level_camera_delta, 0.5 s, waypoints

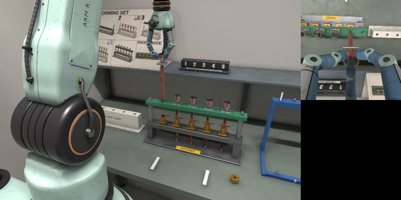R 38 170 763, 0 100 1, -62 -1 79, 21, tips 0 -18 145, 16 9 145, -17 10 146. Base. Camera 558, -1 42 91, 100 3 0

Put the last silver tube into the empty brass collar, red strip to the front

R502596498500503500485t500523486i469484477m530482478 B500500500
